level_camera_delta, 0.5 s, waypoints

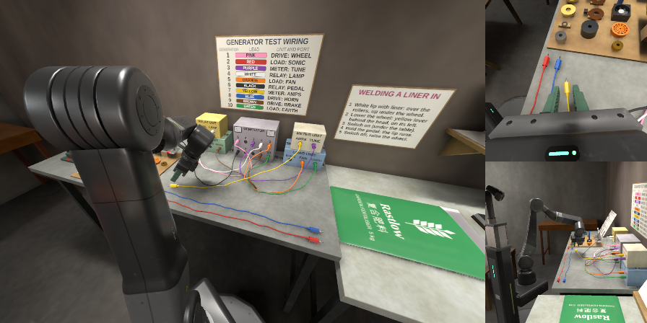R -282 436 526, -62 79 2, 3 0 100, 26. Base. Head -42 34. Camera 500, 0 57 82, 100 0 0

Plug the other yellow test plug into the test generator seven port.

R486546501500500500500 B500500500
